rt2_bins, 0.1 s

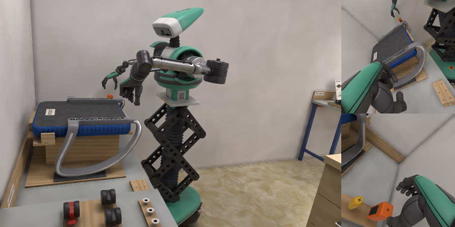R 301 -579 274, 3 -7 -100, 99 -14 4, 67, tips 14 6 124, 21 87 126, 4 87 125, -13 88 121, -27 89 109. L 365 446 436, 1 0 -100, -16 99 -1, 13, tips 17 -27 106, 17 -66 107, 6 -43 74, -10 -41 65, -21 -39 59. Base. Camera 622 1466 739, -37 -88 -30, -93 36 10

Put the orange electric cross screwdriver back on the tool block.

1 128 128 128 128 128 128 78 128 128 128 128 128 128 128 128 128 128 128 128 128 128 128 128 128 128 128 128 128 221 128 128 128 128 128 128 128 128 128 128 128 128 128 128 128 128 128 128
